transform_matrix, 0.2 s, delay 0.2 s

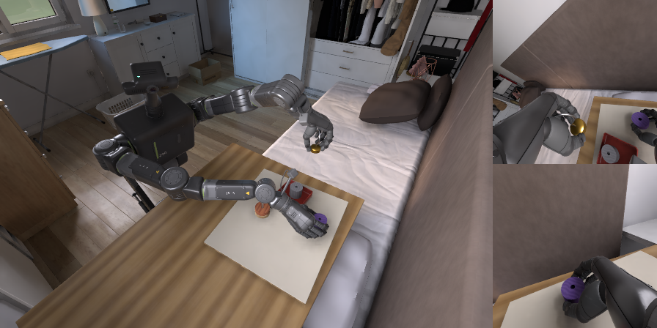R 810 144 46, 34 66 -67, 91 -41 5, 42, tips 15 18 124, 21 74 125, 4 75 125, -13 71 122, -28 73 109. L 706 225 268, 0 0 -100, -61 -80 0, 26, tips 16 -25 124, 21 -66 125, 4 -66 125, -12 -61 122, -28 -63 109. Base. Camera 995 -364 779, -53 51 -68, 72 70 -4
right matrix: 0.239 0.911 0.336 0.810 0.629 -0.409 0.661 0.144 0.740 0.054 -0.670 0.046; gripper: 0.042; thumb: 0.015 0.018 0.124; index: 0.021 0.074 0.125; middle: 0.004 0.075 0.125; ring: -0.013 0.071 0.122; little: -0.028 0.073 0.109
left matrix: 0.795 -0.606 0.000 0.706 -0.606 -0.795 0.001 0.225 0.000 -0.001 -1.000 0.268; gripper: 0.026; thumb: 0.016 -0.025 0.124; index: 0.021 -0.066 0.125; middle: 0.004 -0.066 0.125; ring: -0.012 -0.061 0.122; little: -0.028 -0.063 0.109
base: 0.000 0.000 0.000

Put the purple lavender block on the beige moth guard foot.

right matrix: 0.238 0.911 0.336 0.810 0.629 -0.409 0.662 0.145 0.740 0.054 -0.670 0.051; gripper: 0.025; thumb: 0.016 0.032 0.122; index: 0.021 0.065 0.124; middle: 0.004 0.069 0.124; ring: -0.013 0.068 0.121; little: -0.028 0.069 0.109
left gripper: 0.011; thumb: 0.017 -0.043 0.119; index: 0.020 -0.054 0.122; middle: 0.005 -0.061 0.123
